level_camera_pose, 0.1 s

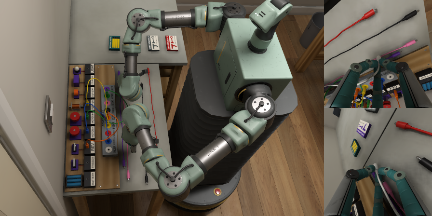R -18 1267 949, -11 61 78, 8 79 -61, 5, tips 0 -16 149, 6 5 146, -6 5 146. L 30 1223 567, 0 100 0, 12 0 -99, 1, tips 0 11 147, 5 -5 145, -4 -5 145. Base. Camera 1297, 10 85 52, 99 -12 0
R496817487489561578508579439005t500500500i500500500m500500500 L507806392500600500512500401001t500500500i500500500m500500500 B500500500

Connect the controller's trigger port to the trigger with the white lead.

R496816487489562578509579439000t500509496i498496498m504496498 L507806392500600500512500401000t500485492i487509490m513510490
